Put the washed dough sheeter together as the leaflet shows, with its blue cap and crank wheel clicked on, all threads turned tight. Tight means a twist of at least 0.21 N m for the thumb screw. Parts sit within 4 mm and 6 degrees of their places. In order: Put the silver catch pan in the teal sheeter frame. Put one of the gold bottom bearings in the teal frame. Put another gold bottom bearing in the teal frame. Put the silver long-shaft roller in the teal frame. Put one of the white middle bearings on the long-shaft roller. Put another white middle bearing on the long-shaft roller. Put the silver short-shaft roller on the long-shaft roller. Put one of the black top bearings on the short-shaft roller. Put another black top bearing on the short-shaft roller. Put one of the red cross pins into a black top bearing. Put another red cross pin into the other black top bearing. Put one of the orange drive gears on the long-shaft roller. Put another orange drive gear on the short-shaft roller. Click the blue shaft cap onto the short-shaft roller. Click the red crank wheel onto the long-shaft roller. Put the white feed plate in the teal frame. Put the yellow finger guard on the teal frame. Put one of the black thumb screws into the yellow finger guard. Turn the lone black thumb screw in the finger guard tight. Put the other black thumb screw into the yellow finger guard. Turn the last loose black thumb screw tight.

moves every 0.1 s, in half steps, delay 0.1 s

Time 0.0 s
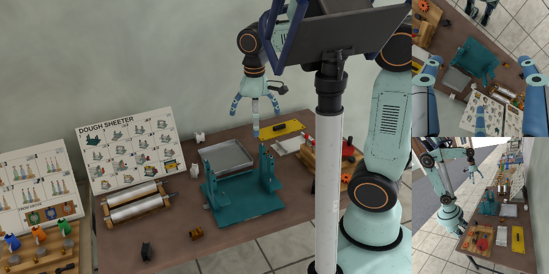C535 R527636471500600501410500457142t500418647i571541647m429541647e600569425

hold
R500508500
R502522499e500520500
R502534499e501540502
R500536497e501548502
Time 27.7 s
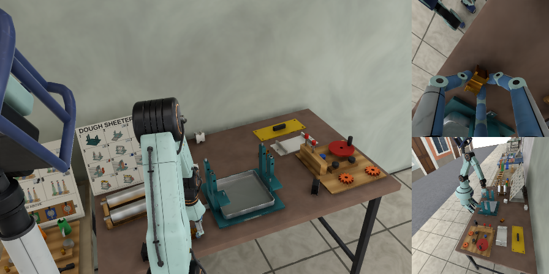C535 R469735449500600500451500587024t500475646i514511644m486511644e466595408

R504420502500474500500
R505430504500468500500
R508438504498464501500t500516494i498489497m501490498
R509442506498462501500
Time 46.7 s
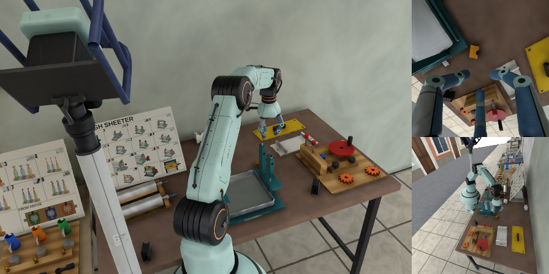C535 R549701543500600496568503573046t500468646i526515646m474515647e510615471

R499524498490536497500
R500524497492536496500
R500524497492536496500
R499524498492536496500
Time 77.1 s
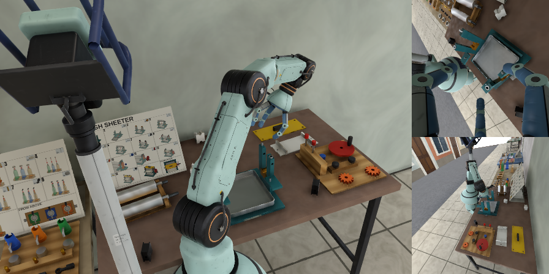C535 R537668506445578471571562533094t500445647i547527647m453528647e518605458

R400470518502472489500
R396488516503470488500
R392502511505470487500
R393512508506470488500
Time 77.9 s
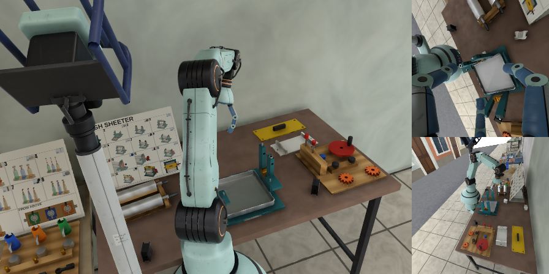C535 R492668510477588460559546566094t500445647i547527647m453528647e489593453

R401542489513468493500
R403544486511468495500
R406546482512468496500
R408550478515470497500
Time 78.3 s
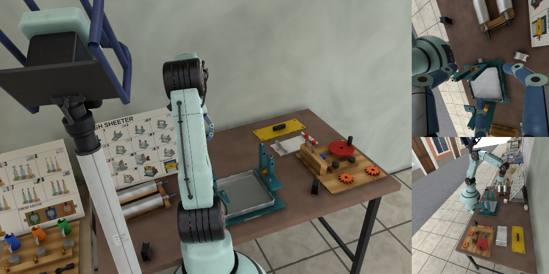C535 R471678508492593463543537583094t500445647i547527647m453528647e479590449

R409552472515468497500
R413550471513468498500
R413552469513468501500
R414554466514468502500
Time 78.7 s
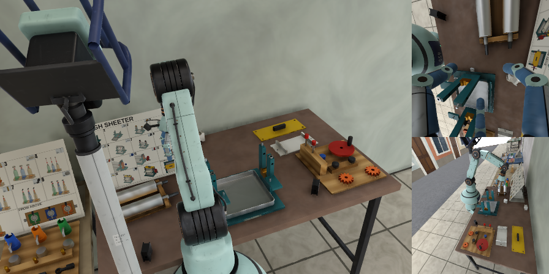C535 R451689502502596472521527594094t500445647i547527647m453528647e471589446

R417556463515468504500
R419556459515466504500
R421556456515466507500
R425556453515468507500
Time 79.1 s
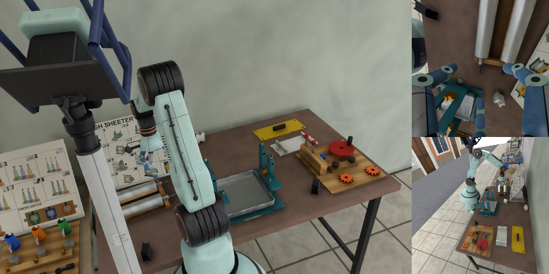C535 R433702494506598484496516599094t500445647i547527647m453527647e464589443

R431556451513468508500
R433556452513468508500
R444548459511470509500
R454538467510474510500
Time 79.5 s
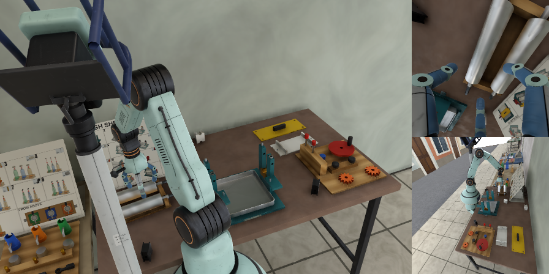C535 R419713485505600494474507596094t500445647i547527647m453527647e457590442

R470524479506482508500
R485512489503490505500
hold
R499502498
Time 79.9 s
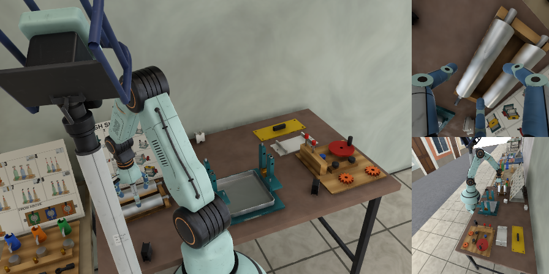C535 R412719480500600500460500592094t500445647i547527647m453527647e453591441

hold
hold
hold
R495524503
R489548505
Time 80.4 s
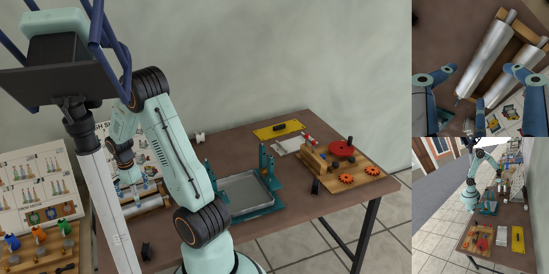C535 R411720480500600500460500592094t500445647i547527647m453527647e453591441

R491556501
R497552500
R500542500
R500528500
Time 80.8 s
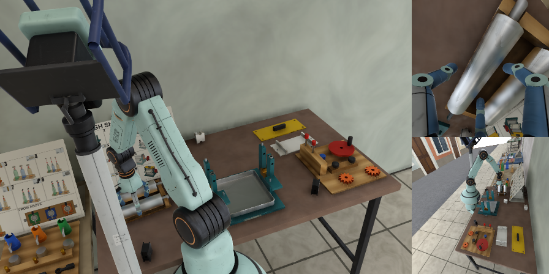C535 R410730481500600500460500592094t500445647i547527647m453527647e447597447

R500514500
hold
hold
Rt500506500i495497500m505497500
Rt500512500i490494500m510494500
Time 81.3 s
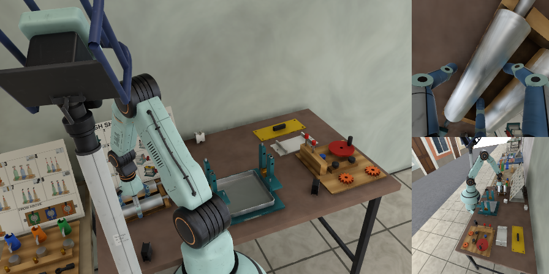C535 R410734481500600500460500592093t500445647i547527647m453527647e446599449

Rt500511500i490494500m510494500
Rt500512500i490494500m510494500
Rt500512500i489494500m510494500
Rt500502500i489494500m511494500
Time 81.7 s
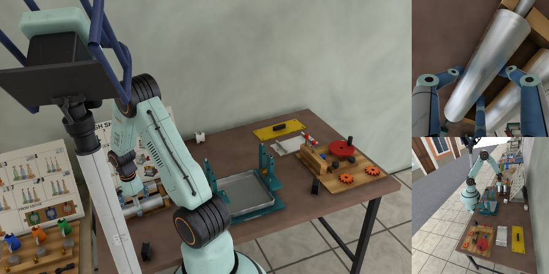C535 R410734481500600500460500592067t500458647i536521647m464521647e446599449

R500500500t500507498i492495498m507495498
Rt500515495i485489494m515490494
Rt500523493i479486490m521486490
hold
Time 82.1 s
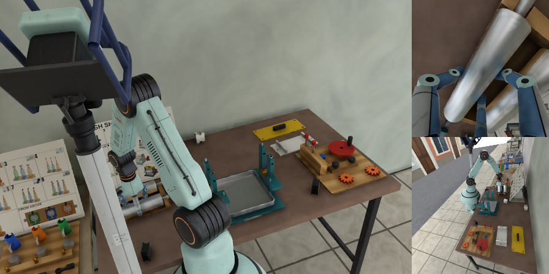C535 R410734481500600500460500592054t500459647i526519646m474519645e446599449

Rt500525493i483485492m516485492
Ri487485493
hold
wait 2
R500494500
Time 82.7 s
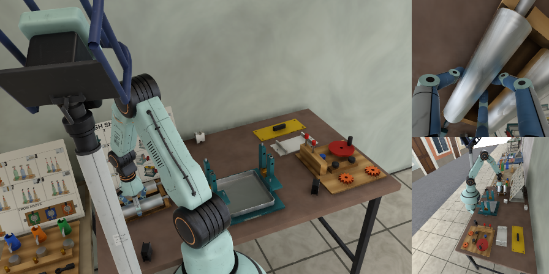C535 R410734481500600500460500592045t500459647i517519643m482519643e445599449

hold
R500494500
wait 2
R500470500
R502444499
R504420502
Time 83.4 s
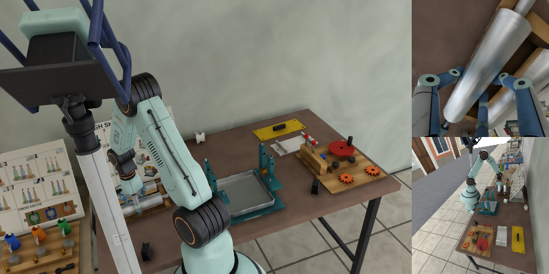C535 R410731481500600500460500592045t500459647i517519643m482518643e446598448

R509402506
R522394516
R535400524499502498500
R546410533
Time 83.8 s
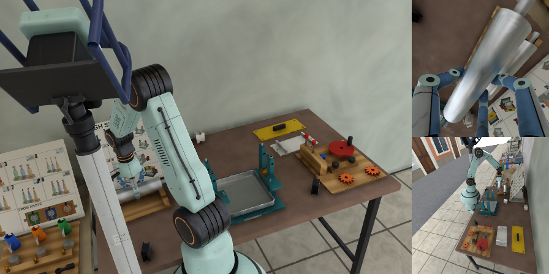C535 R413711483500600500460500592045t500459647i517519643m482518643e456589439

R557420538498502497500
R568428540499502496500
R574436541500504497500
R581444538499504498500
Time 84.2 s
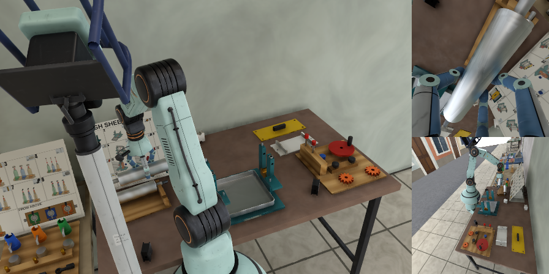C535 R427694491501600500462501592045t500459647i517519643m482518643e466584432

R584450535498504497500
R589454532
R593460527499502498500
R597462522499504498500
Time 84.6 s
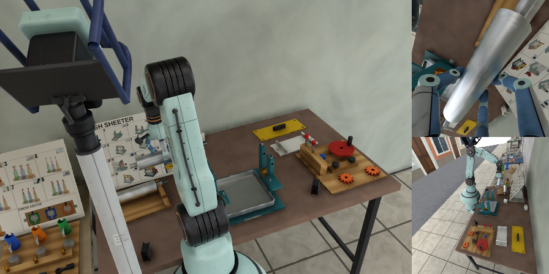C535 R446684498502600499464502593045t500459647i517519643m482518643e473581428

R600466517
R600470509499502498500
R603472503499504498500
R603476495i491485494m509485494
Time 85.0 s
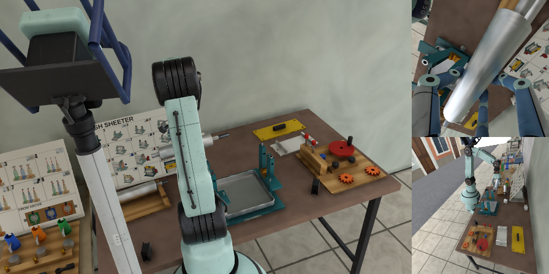C535 R468678501501600498466502594045t500459647i517519643m482518643e477580424

R602480488502502499500
R602486481501502502500
R600494475
R585510471502502499500
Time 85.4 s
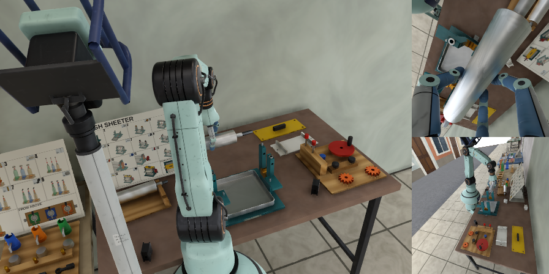C535 R490675498499600499468501595045t500459647i517519643m482518643e479579420

R566522472
R545520480
R525510490
R509502496
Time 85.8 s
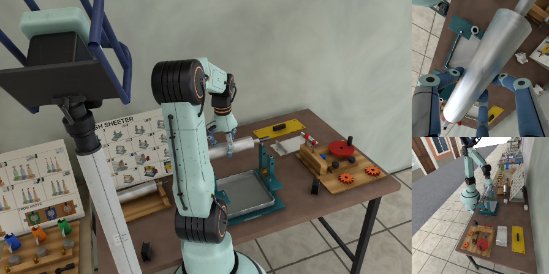C535 R503679493500600500468500595045t500459647i517518643m482518643e480578419

R503498498500500500500
hold
hold
R500494500499500498500
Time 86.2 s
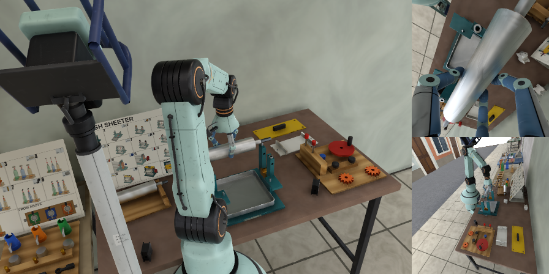C535 R504680493499600500468500595045t500459647i517518643m482518643e480578419

hold
hold
R499496498
hold
Ri492484494
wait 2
R500496500
